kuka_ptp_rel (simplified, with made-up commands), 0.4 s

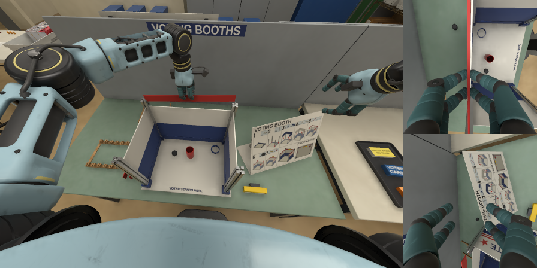R joints 113 89 -97 119 -101 79 32, 487 -398 478, 52 -7 -85, -85 0 -52, 56, tips 19 -37 131, 19 36 131, -19 36 131, -19 -36 131. L joints 100 19 -103 65 104 -82 44, 581 92 382, 3 -6 -100, -100 0 -3, 0, tips 19 5 130, 19 -8 130, -19 -8 130, -19 5 130. Torso joints 810. Base. Camera 125 3 777, 55 4 -83, 7 -100 0

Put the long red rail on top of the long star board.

R: GRIP(56.9)
L: PTP_REL {A1 -0.16, A2 0.57, A3 0.00, A4 0.01, A5 -0.15, A6 0.03, A7 -0.54}
L: GRIP(0.3)
